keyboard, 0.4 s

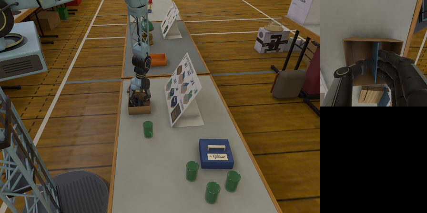R -141 839 1124, -12 99 0, -99 -12 -7, 13, tips 0 -20 176, 30 18 178, 0 17 178, -30 17 178. Base. Camera 893, -1 62 79, 100 1 0

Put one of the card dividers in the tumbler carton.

> r16 w2 z10 thumb 0 -6 0 index 0 6 0 middle 0 7 0 ring 0 6 0
